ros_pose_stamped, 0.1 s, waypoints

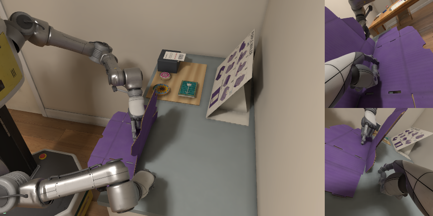R 738 -204 803, -3 13 -99, 27 95 12, 0, tips 27 86 102, 31 119 131, 6 44 70, -10 41 64. L 630 83 802, 5 -10 -99, -41 90 -11, 0, tips 27 -84 103, 31 -121 130, 6 -44 69, -10 -40 64. Base. Camera 930 -695 1689, -17 72 -68, 98 22 -1
right_pose: {position: {x: 0.7380, y: -0.2040, z: 0.8033}, orientation: {x: -0.136, y: -0.988, z: -0.065, w: 0.026}}
right_gripper: {position: 0.0000}
right_thumb: {thumb_x: 0.0272, thumb_y: 0.0855, thumb_z: 0.1021}
right_index: {index_x: 0.0313, index_y: 0.1189, index_z: 0.1314}
right_middle: {middle_x: 0.0056, middle_y: 0.0437, middle_z: 0.0702}
right_ring: {ring_x: -0.0103, ring_y: 0.0408, ring_z: 0.0635}
left_pose: {position: {x: 0.6301, y: 0.0829, z: 0.8023}, orientation: {x: -0.212, y: 0.976, z: -0.053, w: 0.013}}
left_gripper: {position: 0.0000}
left_thumb: {thumb_x: 0.0269, thumb_y: -0.0843, thumb_z: 0.1031}
left_index: {index_x: 0.0309, index_y: -0.1208, index_z: 0.1301}
left_middle: {middle_x: 0.0056, middle_y: -0.0439, middle_z: 0.0695}
left_ring: {ring_x: -0.0104, ring_y: -0.0404, ring_z: 0.0637}
base: {forward: 0.0000, left: 0.0000, turn_left: 0.000}

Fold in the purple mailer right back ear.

right_pose: {position: {x: 0.7381, y: -0.2043, z: 0.8021}, orientation: {x: -0.136, y: -0.988, z: -0.065, w: 0.027}}
right_thumb: {thumb_x: 0.0271, thumb_y: 0.0848, thumb_z: 0.1028}
right_index: {index_x: 0.0312, index_y: 0.1188, index_z: 0.1314}
right_middle: {middle_x: 0.0063, middle_y: 0.0435, middle_z: 0.0688}
left_pose: {position: {x: 0.6289, y: 0.0868, z: 0.7895}, orientation: {x: -0.216, y: 0.975, z: -0.052, w: 0.011}}
left_thumb: {thumb_x: 0.0270, thumb_y: -0.0836, thumb_z: 0.1031}
left_index: {index_x: 0.0307, index_y: -0.1189, index_z: 0.1309}
left_middle: {middle_x: 0.0058, middle_y: -0.0438, middle_z: 0.0694}
left_ring: {ring_x: -0.0104, ring_y: -0.0404, ring_z: 0.0638}
base: {forward: -0.0004, left: -0.0005, turn_left: 0.000}
